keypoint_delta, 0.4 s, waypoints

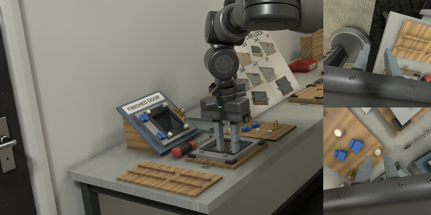R 169 516 1629, 0 100 0, -93 0 -37, 26. L 112 441 1178, 0 100 0, -79 0 62, 31. Base. Camera 560, -3 27 96, 99 11 0

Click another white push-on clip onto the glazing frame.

R499526499499500500498500501 L500500500 B500500500
